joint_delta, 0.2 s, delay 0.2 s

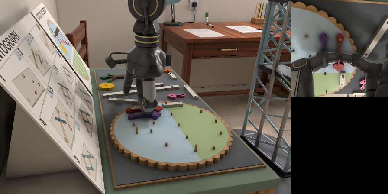R joints -61 97 -56 87 -87 -54 -113, 676 249 792, 0 -5 -100, -9 -99 5, 0, tips 0 -13 158, 30 112 167, 0 10 160, -30 110 168. Torso joints 776. Camera 882 869 1123, -29 -86 -42, -95 31 2

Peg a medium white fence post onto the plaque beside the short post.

R500500500500500500500506t500496500i500511491m500503500r500514490
